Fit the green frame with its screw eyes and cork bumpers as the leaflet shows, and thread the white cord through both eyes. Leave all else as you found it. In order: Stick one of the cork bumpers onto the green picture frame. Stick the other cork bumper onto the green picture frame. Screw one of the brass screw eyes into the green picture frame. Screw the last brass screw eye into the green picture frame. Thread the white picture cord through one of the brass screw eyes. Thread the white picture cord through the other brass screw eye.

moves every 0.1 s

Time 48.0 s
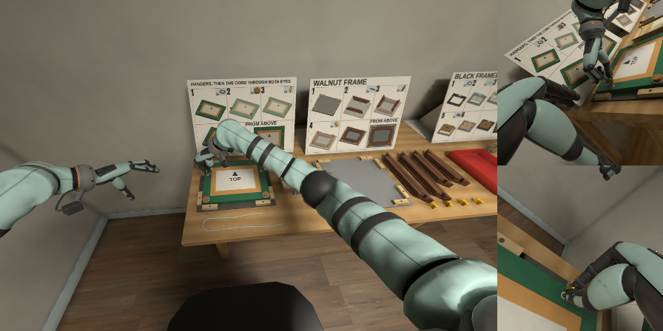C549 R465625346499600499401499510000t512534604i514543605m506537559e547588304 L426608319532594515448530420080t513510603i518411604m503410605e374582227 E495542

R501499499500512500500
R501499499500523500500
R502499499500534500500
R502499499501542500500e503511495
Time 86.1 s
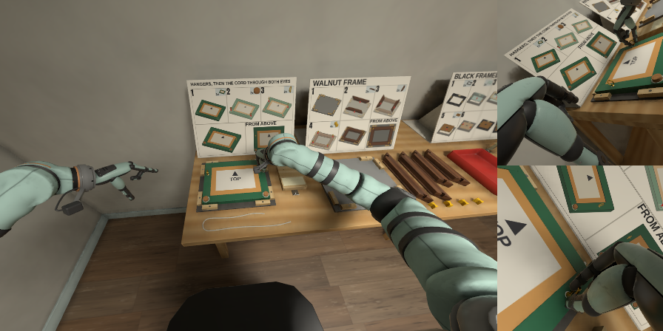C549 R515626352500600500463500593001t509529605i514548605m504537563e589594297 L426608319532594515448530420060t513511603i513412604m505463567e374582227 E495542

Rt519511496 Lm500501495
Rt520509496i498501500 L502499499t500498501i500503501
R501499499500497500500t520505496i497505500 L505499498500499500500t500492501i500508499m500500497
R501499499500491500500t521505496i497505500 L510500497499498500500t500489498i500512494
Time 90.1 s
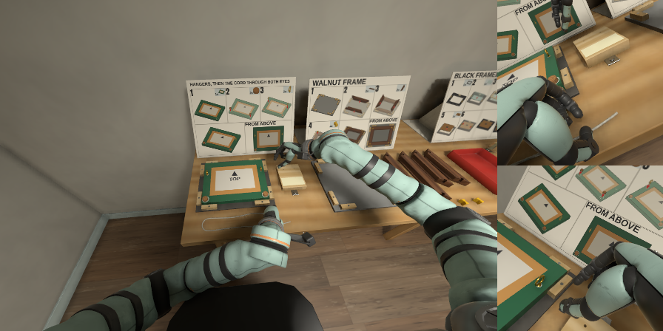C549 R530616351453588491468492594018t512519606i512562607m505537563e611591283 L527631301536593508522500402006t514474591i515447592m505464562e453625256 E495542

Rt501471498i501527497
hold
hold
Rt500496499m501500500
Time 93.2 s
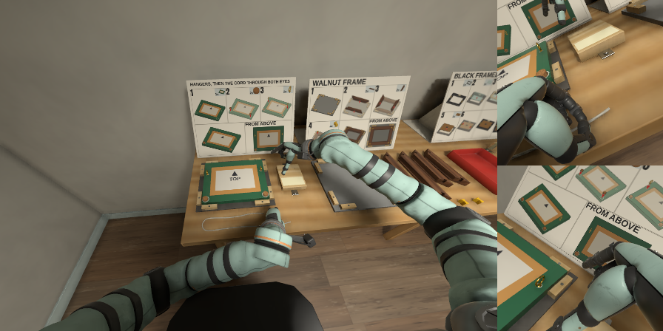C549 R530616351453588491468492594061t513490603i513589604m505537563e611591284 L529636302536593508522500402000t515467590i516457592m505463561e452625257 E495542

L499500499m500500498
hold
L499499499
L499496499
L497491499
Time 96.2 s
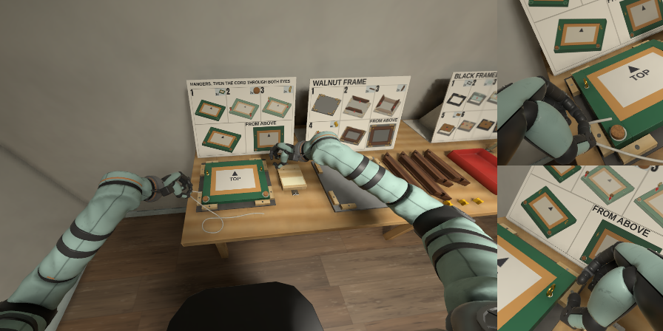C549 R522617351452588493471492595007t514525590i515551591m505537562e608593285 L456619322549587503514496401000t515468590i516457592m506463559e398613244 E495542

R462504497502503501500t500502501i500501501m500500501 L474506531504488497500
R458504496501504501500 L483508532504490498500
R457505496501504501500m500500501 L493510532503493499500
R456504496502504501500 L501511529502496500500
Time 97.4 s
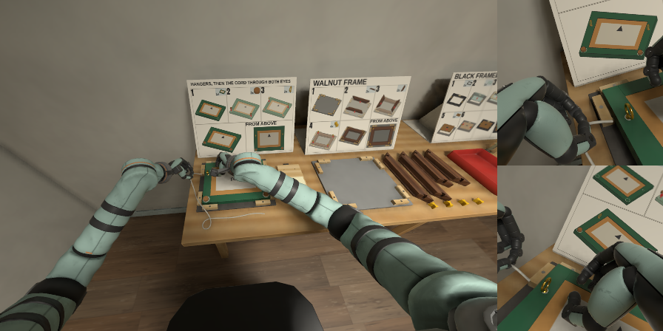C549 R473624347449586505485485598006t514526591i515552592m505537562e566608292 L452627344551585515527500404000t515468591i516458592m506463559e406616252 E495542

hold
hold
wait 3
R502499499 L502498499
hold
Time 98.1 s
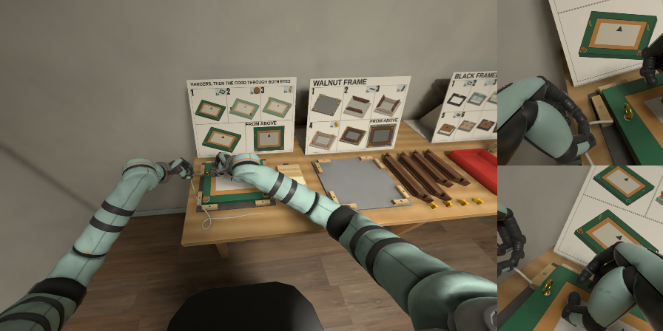C549 R473624347448585505485485598006t514526591i515552592m505537562e566608292 L452627344551585515527500404000t515468591i516458592m506463559e406616252 E495542

R502498499
hold
hold
R500499499498499500500 L503498499
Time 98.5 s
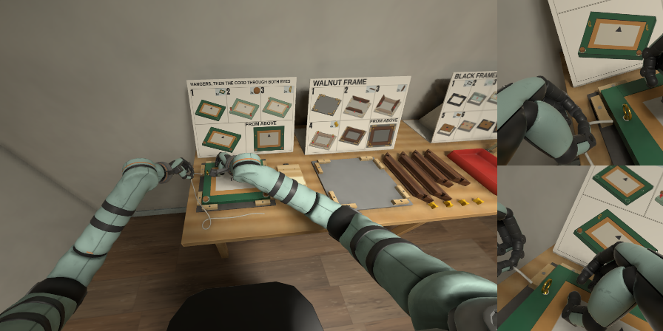C549 R473624347448585505485485598006t514526591i515552592m505537562e566608292 L452627344551585515527500404000t515468591i516458592m506463559e406616252 E495542

R500500499496498499500 L505497500
R500502500494496498500 L508495502
R500502500492495498500 L510495502
R500502500492495498500 L510496501
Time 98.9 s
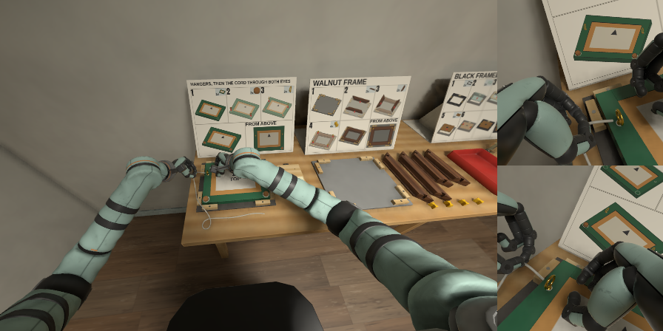C549 R473625347450587495480494598006t514526591i515552592m505537562e565606294 L455626345551585514527500404000t515468591i516458592m506463559e408616254 E495542

R500501500494496499500 L510498500
L510500500
R501499499499499500500 L510501499
L509500499
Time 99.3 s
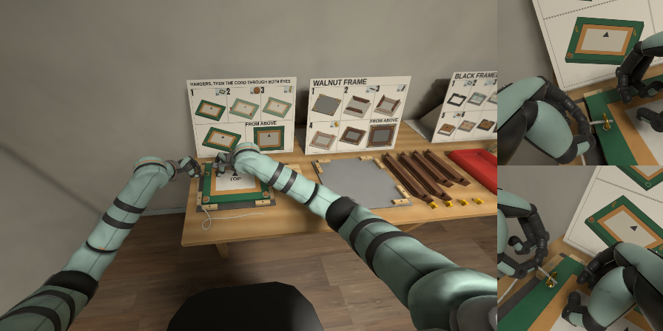C549 R473626347451587488476500597006t514526591i515552592m505537562e565604295 L459626345551585515527500404000t515468591i516458592m506463559e410617255 E495542

L509500499
L507500499
L505500499
hold
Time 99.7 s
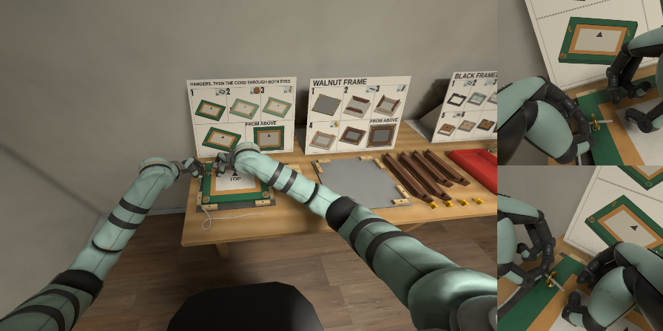C549 R473626347452587488476500597006t514526591i515552592m505537562e565604295 L462627346551585515527500404000t515468591i516458592m506463559e412617256 E495542

hold
hold
R498499498
R495501498
R493503498
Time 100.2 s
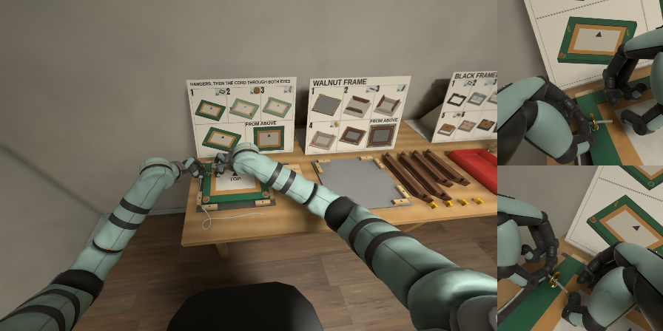C549 R472626347452587488476500597006t514526591i515552592m505537562e564604295 L462627346551585515527500404000t515468591i516458592m506463559e412617256 E495542

R491504497
R493505497
R496504498
R498501499
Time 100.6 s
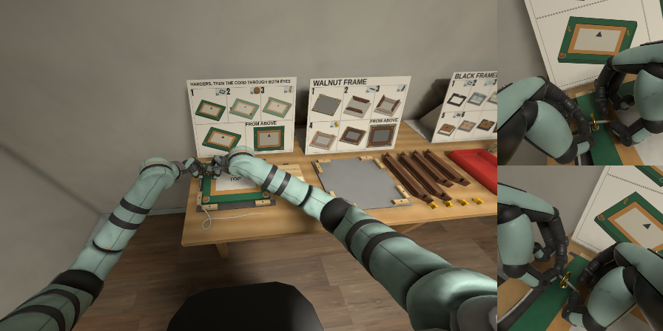C549 R469629346452587488476500597006t514526591i515552592m505537562e561605295 L462627346551585515527500404000t515468591i516458592m506463559e412617256 E495542

hold
hold
Rt500504500i500497500
Rt500507500i500495500
Ri500494500
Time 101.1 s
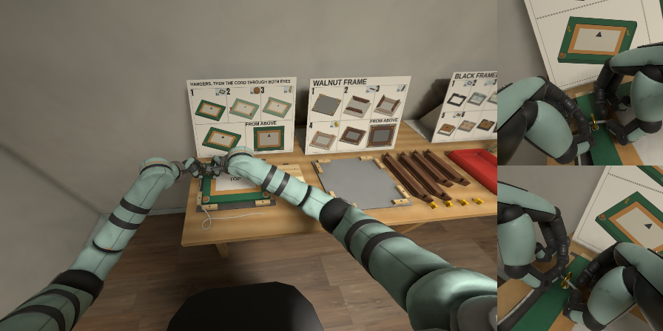C549 R468629346452587488476500597000t514530591i515549592m505536562e561605295 L462627346551585515527500404000t515468591i516458592m506463559e412617256 E495542

Ri501494500
Rt500503499i501494499
Rt500503500
Rt500504499i501495498
Ri501495498
Rt500503499i500497498
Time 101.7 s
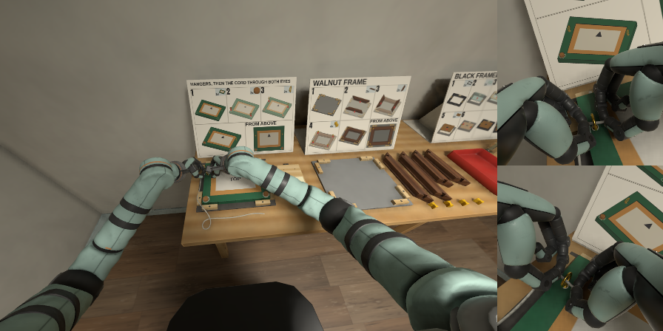C549 R468629346452587488476500597000t515534591i516544593m505536562e561605295 L462627346551585515527500404000t515468591i516458592m506463559e412617256 E495542

Rt500502498m500500499
Rm500500498
hold
Rm500500498
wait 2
Rm500500499 Li500501499
Lt499502500i499496500m500500501
Lt499506500i499490500m500500502
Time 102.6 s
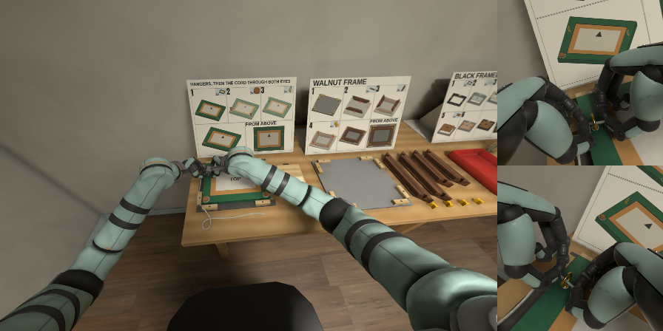C549 R468629346452587488476500597000t515533591i516544592m505537559e561605295 L462627346551585515527500404000t515468590i516456592m506463560e412617256 E495542

Lt500508500i499489500
Lt500506500m500500502
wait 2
Lt500501500
L501497499
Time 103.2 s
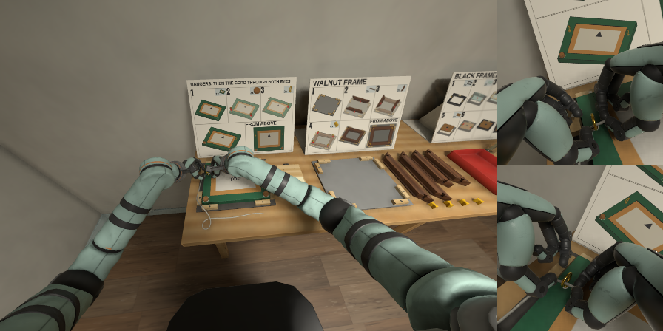C549 R468629346452587488476500597000t515533591i516544592m505537559e561605295 L462627346551585515527500404007t515475590i515446592m506463562e412617256 E495542

L501496499
R504498499 L500493499
R507498499 L500490498
R512498500 L504489498
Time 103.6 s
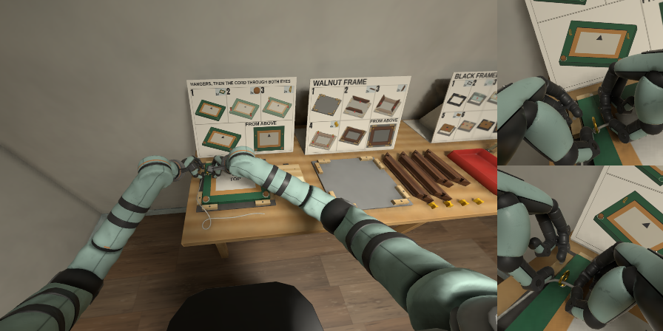C549 R470629346452587488476500597000t515533591i516544592m505537559e562605295 L462625345551585515527500404008t515475590i515446592m506463562e412617256 E495542

R517497501 L508490499
R520497501 L512493500
R523497502500499500500e520497501 L517496500
R526497502500498500500 L521498501
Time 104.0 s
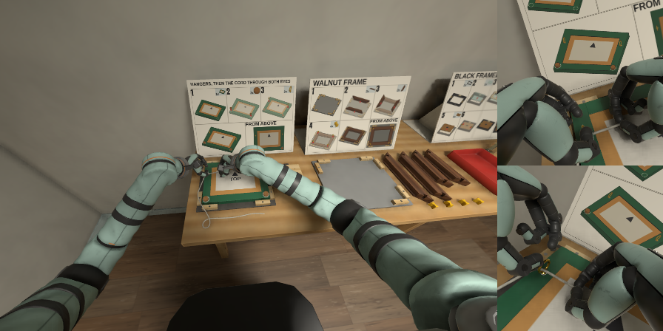C549 R478628347452587488475500597000t515533591i516544592m505537559e569605294 L467622346551585515527500404008t515475590i515446592m506463562e415617259 E495542

R528498503500497500500 L523500502500500501500
R528498503500497500500 L526501501499500502500
R528498503499497500500 L527502501
R529498503499497500500 L528503501500500502500
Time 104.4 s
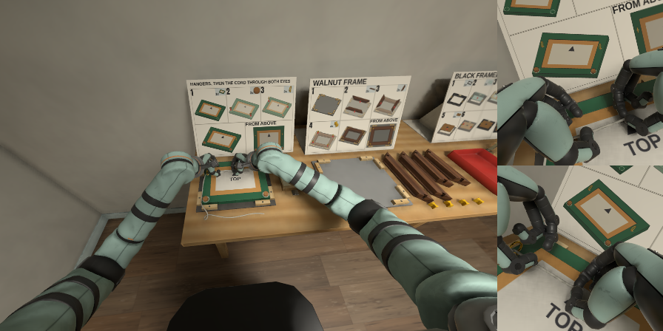C549 R490628349452587486471500596000t515533591i516544592m505537559e580603293 L478624347549586514527500404008t515475590i515446592m506463562e422617263 E495542

R528498503500497500500 L528503502500500502500
R527499502500497500500 L528503502500500502500
R525499502500497500500 L528503501499500502500
R522500502 L526503501499500502500e517496510
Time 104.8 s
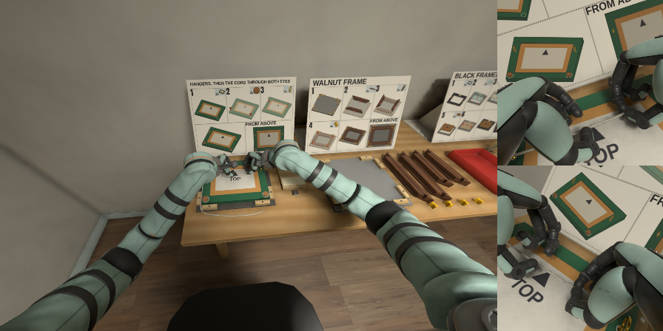C549 R502628350453587484467500594000t515533591i516544592m505537559e589601291 L490626348547588513527500404008t515475590i515446592m506463562e432617267 E495542

R517501501 L524504501e509492512
R511500500 L521504501500500501500e506492511
R507500500 L516505501e504493510
R503499499 L511505500e500493508
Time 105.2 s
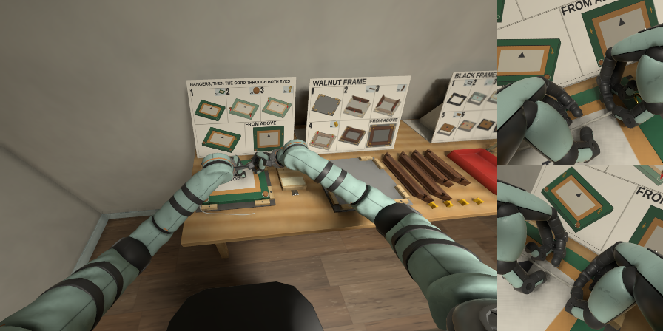C549 R507629351453587483467500594000t515533591i516544592m505537559e593601290 L499628349545589512527500404008t515475590i515446592m506463562e435614272 E495542

L507504499e498494506
L504503499e498496504
L501502499
R500499499
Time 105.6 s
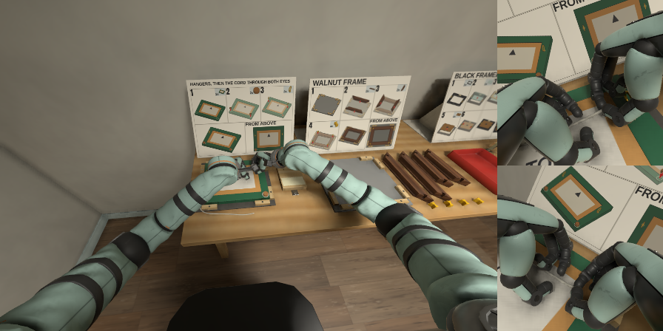C549 R508629351453587483467500594000t515533591i516544592m505537559e593601290 L502631350545588513527500404008t515475590i515446592m506463562e434613273 E495542

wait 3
Li499499500
R499498499
R498498499
hold
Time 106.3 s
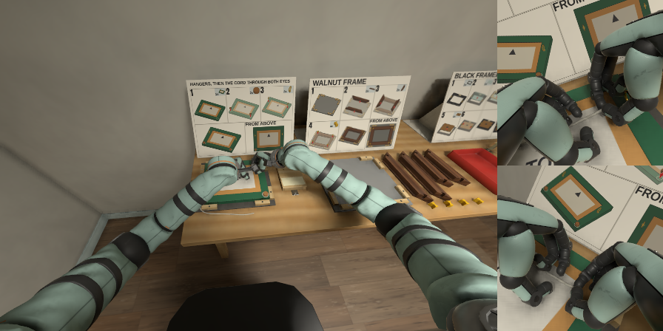C549 R507629351453587483467500594000t515533591i516544592m505537559e593601290 L501631350545588512527500404008t515475590i515446591m506463562e434613273 E495542

Lt499500501
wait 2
Lt500496500i501504500
hold
Li501505500
Li500505500
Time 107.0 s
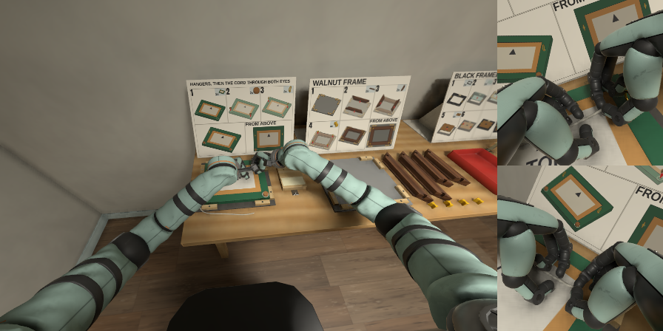C549 R507629351453587483467500594000t515533591i516544592m505537559e593601290 L501631350545588512527500404003t515472590i515449591m506463562e434613273 E495542

Li500505500
Lt499499500i500505500
Lt499497500i500505500
Lt499496500i500505500
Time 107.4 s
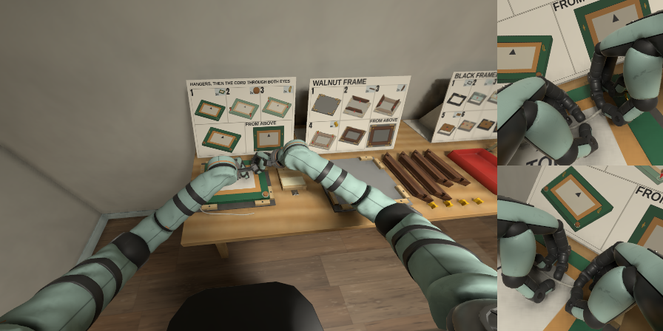C549 R507629351453587483467500594000t515533591i516544592m505537559e593601290 L501631350545588512527500404000t515471590i516455592m506463562e434613273 E495542

Li501504499
Lt500496500i501505499
Lt500496500
Lt500496500
Lt500498499i500502498
Li500503498m500500499
Lm500500498
hold
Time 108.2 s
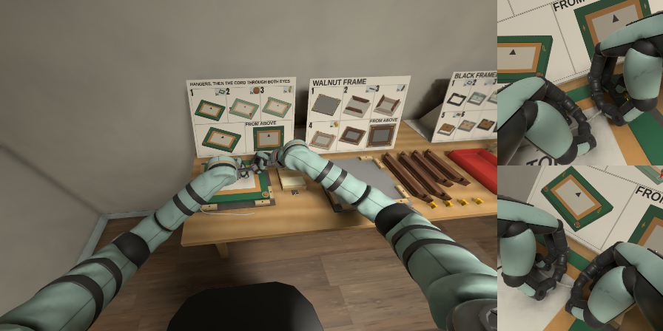C549 R507629351453587483467500594000t515533591i516544592m505537559e593601290 L501631350545588512527500404000t515469591i516458592m506463560e434613274 E495542

Lm500500498
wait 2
Rt500502499i500498499
Rt500498499i500502499m500500501
Rt500495500i499507500m500500502
Rt500494500i499508500m500500503
Rt500495500m500500502
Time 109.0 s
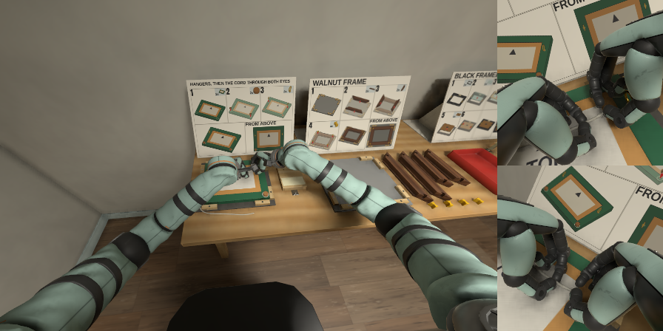C549 R507629351453587483467500594000t515531590i515548592m505536560e593601290 L501631350545588512527500404000t515469591i516458592m506463559e434613274 E495542

Rm500500502
Rm500500501
hold
R499497499
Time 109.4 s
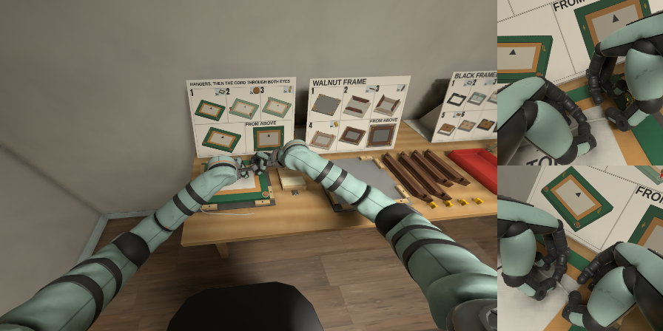C549 R507629351453587483467500594005t514527590i515552592m505536562e593601290 L501631350545588512527500404000t515469591i516458592m506463559e434613274 E495542

R499495499
R500492499
R500488499
R503485499501500500500 L500499500
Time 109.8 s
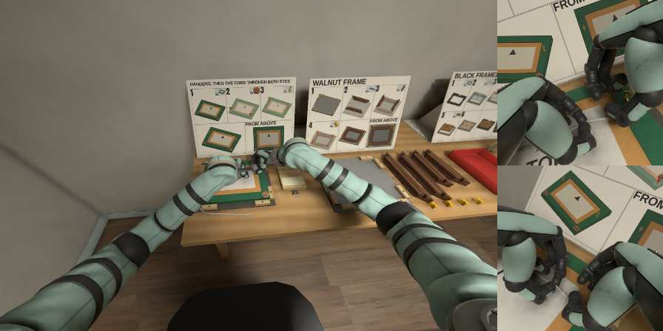C549 R507626351453587483467500594005t514527590i515552592m505536562e593600291 L501631350545588512527500404000t515469591i516458592m506463559e434613274 E495542

R507485499502501501500 L501497501
R514489500504502501500 L502496502
R522494500506503502500 L502494502
R526498499507504502500 L502493502
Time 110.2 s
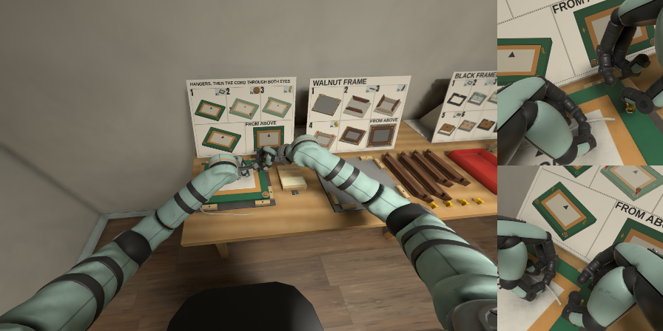C549 R514622352451586490470494595005t514527590i515552592m505536562e599599288 L502630351545588512527500404000t515469591i516458592m506463559e435612274 E495542

R525501499506504502500 L502493502
R519501499505503502500 L502494502
R512500499504502501500 L501495501
R506500500
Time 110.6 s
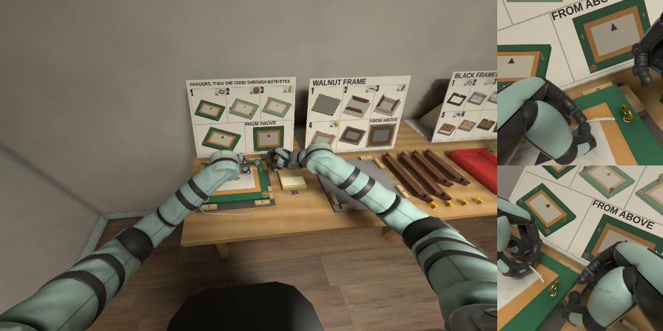C549 R522623352448585499475486596005t514527590i515552592m505536562e605601281 L503628352545588512527500404000t515469591i516458592m506463559e436611276 E495542

hold
R500499499
hold
hold
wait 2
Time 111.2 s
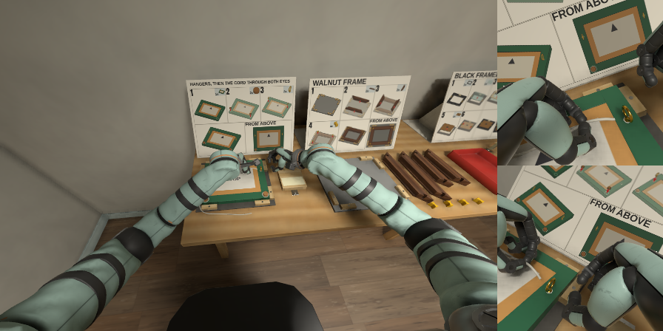C549 R523623352448586499475485596005t514527590i515552592m505536562e606601281 L503627352545588512527500404000t515469591i516458592m506463559e436611276 E495542

L498499499
hold
L498498499
hold
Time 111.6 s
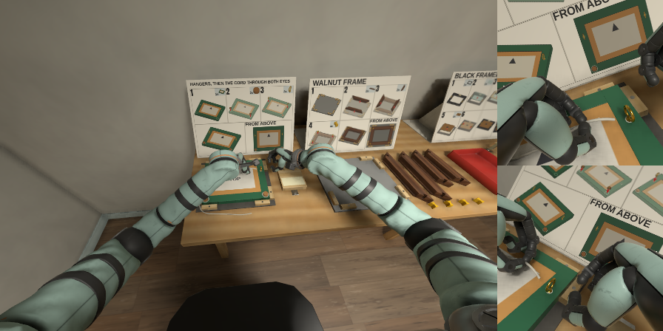C549 R523623352448586499475485596005t514527590i515552592m505536562e606601281 L502627352545588512527500404000t515469591i516458592m506463559e436611276 E495542

hold
R499499499499499500500 L502499500
R499500499497498499500 L506499501
R499501499494496498500 L509499501e504494506
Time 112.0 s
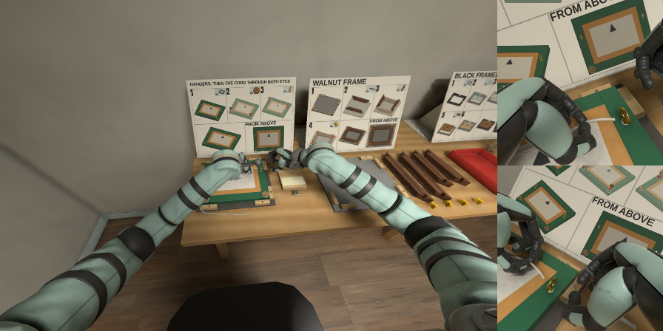C549 R523624352449586495472489595005t514527590i515552592m505536562e606600282 L504628353545588512527500404000t515469591i516458592m506463559e437611276 E495542

R499502499492494498500 L510499500e503492508
R500501499493494497500 L510499499e503493507
R500501499494496497500 L509498498e503494506
R499500499497498499500 L509498497e503494506
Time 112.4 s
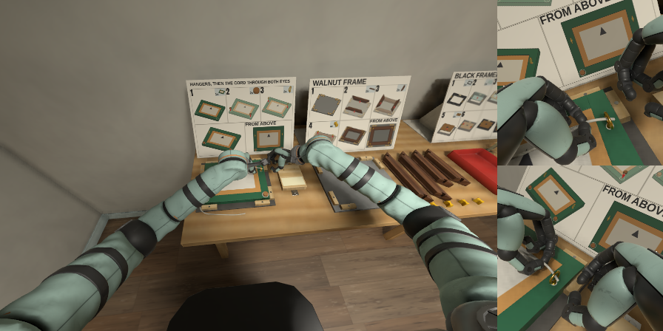C549 R523625352453587483465499594005t514527590i515552592m505536562e605596286 L509628353545588513527500404000t515469591i516458592m506463559e438608279 E495542

R499499498499499500500 L509499496e503494506
L508498497e502494506
L506498498e501494506
Le500496504
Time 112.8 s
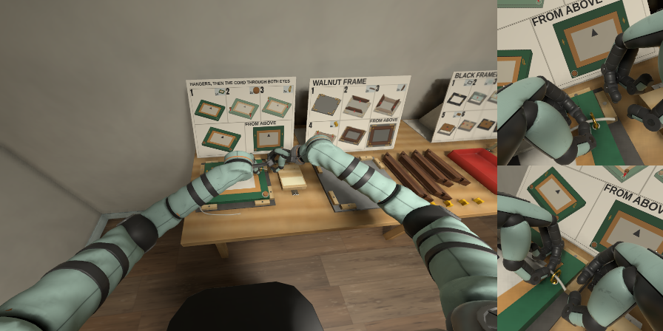C549 R523625352453586482465500594005t514527590i515552592m505536562e605595286 L512628352545588512527500404000t515469591i516458592m506463559e439606281 E495542

L500498499
R499498499
hold
R499498499
R497500499
R494502499
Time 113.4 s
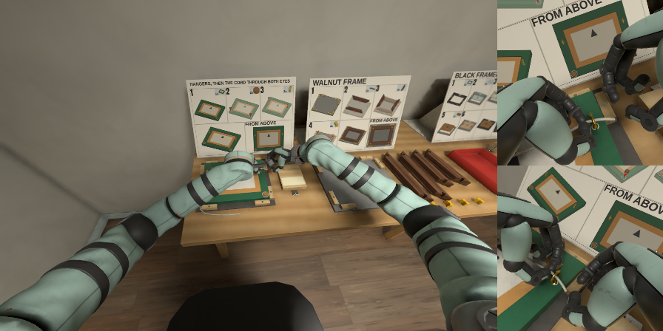C549 R523625352453586482465500594005t514527590i515552592m505536562e604595286 L512628352545588512527500404000t515469591i516458592m506463559e439605282 E495542

R491503498
R490504498
R492504499
R495503499
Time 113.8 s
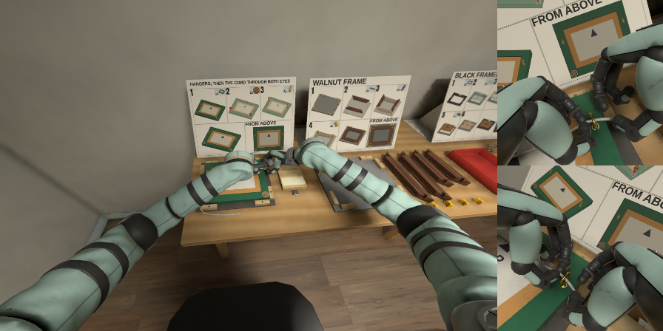C549 R519627351453586482465500594005t514527590i515552592m505536562e602597287 L512628352545588512527500404000t515469591i516458592m506463559e439605282 E495542

hold
hold
hold
Rt500505500i501494499
hold
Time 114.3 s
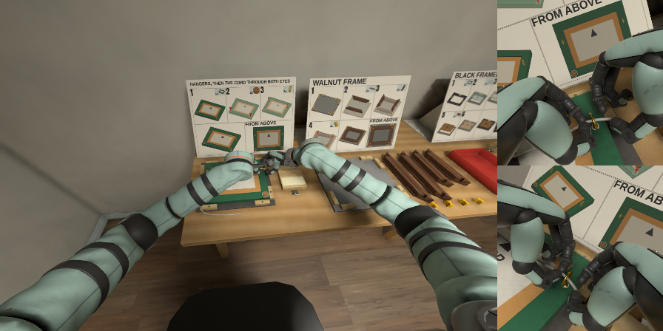C549 R519628351453586483465500594002t514528590i515550592m505536562e602598287 L512628352545588512527500404000t515469591i516458592m506463559e439605282 E495542

hold
Rt500503500i500495500
Rt500502500i500496500
Rt500502500i500496500
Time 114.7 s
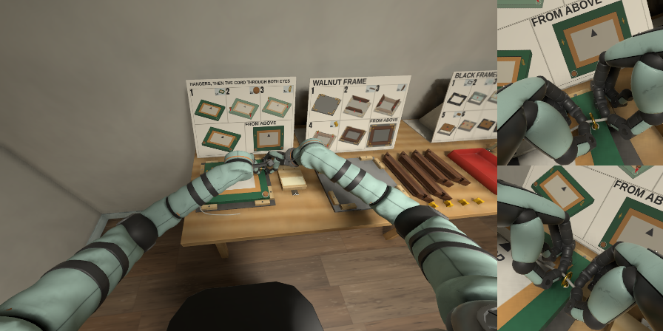C549 R519628351453586483465500594000t514532591i516544592m505536562e602598287 L512628352545588512527500404000t515469591i516458592m506463559e439605282 E495542

Rt500503500i501495499
Rt500504500
Rt500505500i501495499
Rt500501499i500498499
Rt500502498i500497498m500500499
Rt500503498i500496497m500500498
hold
Rm500500498
Rm500500498
hold
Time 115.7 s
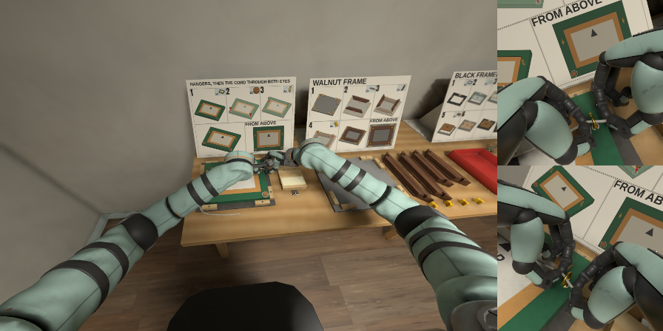C549 R519628351453586483465500594000t515532591i516543593m505537559e602598287 L512628352545588512527500404000t515469591i516458592m506463559e439605282 E495542

hold
Lt500498499i501501498
Lt500501499i500496499m500500501
Lt500505500i499491500m499500502
Lt499506500i498490500m499500503
Lt500506500i499492500
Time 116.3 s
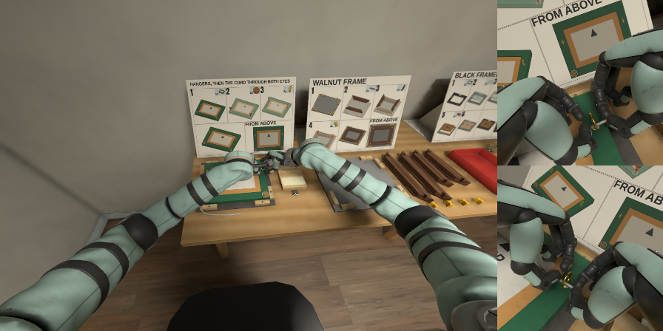C549 R519628351453586483465500594000t515532591i516543593m505537559e602598287 L512628352545588512527500404000t515471590i516452592m505463560e439605282 E495542

Lt500503500
hold
hold
L499497499
